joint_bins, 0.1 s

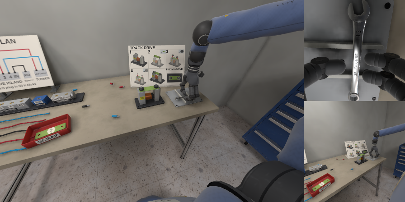R joints 144 54 -138 125 -73 23 -30, 597 -374 22, -1 0 -100, -100 -3 1, 26, tips 0 -25 158, 15 24 159, -15 24 159. Torso joints 456. Base. Head -14 40. Camera 137 -27 432, 74 -18 -64, -24 -97 0

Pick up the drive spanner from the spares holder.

129 130 128 130 128 126 129 37 128 128 128 128 128 128 128 129 128 128 128 128 128 128 128
